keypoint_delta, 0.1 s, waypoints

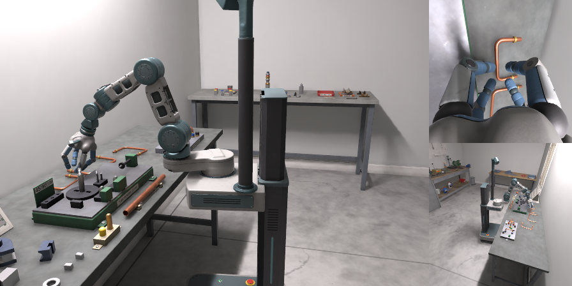R -597 520 1405, -42 91 2, -48 -24 84, 35, tips 0 -27 157, 27 0 158, 0 27 158, -27 0 157. Base. Camera 606, -1 29 96, 100 2 0

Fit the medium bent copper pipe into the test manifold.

R500501501500500504504502496i500500500m500500500r500500500 B500500500
